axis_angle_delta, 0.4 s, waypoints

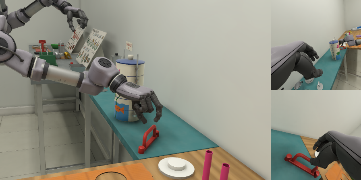R 514 -513 90, 29 -29 -91, 64 -65 41, 29, tips 15 25 124, 22 68 126, 5 69 125, -11 40 66, -27 38 59. L 399 161 325, 3 -53 -85, -73 57 -38, 37, tips 15 -21 124, 23 -73 126, 5 -72 125, -11 -40 66, -27 -37 59. Base. Camera 164 -1235 414, 36 89 -28, 93 -36 5

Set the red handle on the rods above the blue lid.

right position: 0.0 0.0 -0.7; rotation: -0.14 -0.10 -0.98 0.3; gripper: 2.9; thumb: 0.0 0.1 0.0; index: 0.0 -0.1 0.0; middle: 0.0 -0.1 0.0; ring: 0.0 0.0 0.0; little: 0.0 0.0 0.0
left position: 0.0 0.0 0.0; gripper: 3.7; thumb: 0.0 0.0 0.0; index: 0.0 0.0 0.0; middle: 0.0 0.1 0.0; ring: 0.0 0.0 0.0; little: 0.0 0.0 -0.1
base: 0.0 0.0 0.0
